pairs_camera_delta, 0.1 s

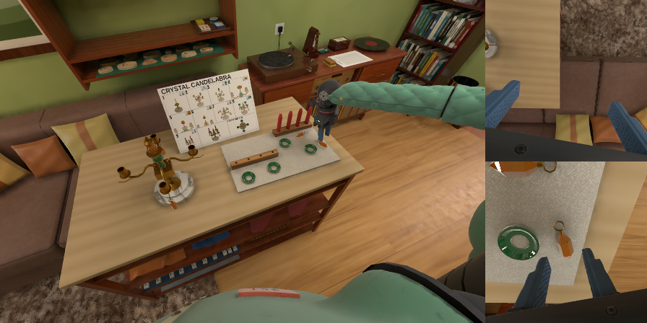R 374 -118 900, 18 74 65, 76 -52 38, 40. L -717 -114 318, 4 63 77, -99 15 -8, 110. Base. Head -9 50. Camera 705, -4 -63 -78

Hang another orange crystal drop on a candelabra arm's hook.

R: position x=-1 y=+0 z=+0 | L: position x=-2 y=+1 z=-2 rotation rx=+0.1 ry=-0.1 rz=-0.2 | base forward=+0 left=+0 turn_left=+0.0
